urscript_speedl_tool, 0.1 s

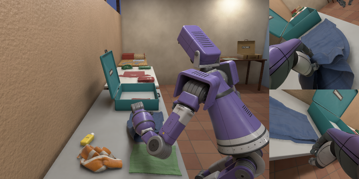R 315 609 1417, -13 98 12, -74 -18 65, 12, tips 15 34 124, 21 60 125, 4 61 125, -12 61 122. L 28 605 1182, 0 99 11, -3 11 -99, 0, tips 21 -47 120, 21 -63 126, 3 -55 124, -13 -54 122. Base. Camera 683, -1 28 96, 100 2 0

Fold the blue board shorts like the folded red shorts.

speedl(in_tool([0.000, 0.000, 0.000, 0.00, 0.00, 0.00]), a=5) # right
rq_move(223) # right
set_thumb([0.000, 0.000, 0.000]) # right
set_index([0.000, 0.000, 0.000]) # right
set_middle([0.000, 0.000, 0.000]) # right
set_ring([0.000, 0.000, 0.000]) # right
speedl(in_tool([0.005, 0.043, -0.085, 0.14, 0.02, -0.01]), a=5) # left
rq_move(255) # left
set_thumb([0.000, 0.000, 0.000]) # left
set_index([0.000, 0.000, 0.000]) # left
set_middle([0.000, 0.000, 0.000]) # left
set_ring([0.000, 0.000, 0.000]) # left
set_base([0.000, 0.000, 0.00])
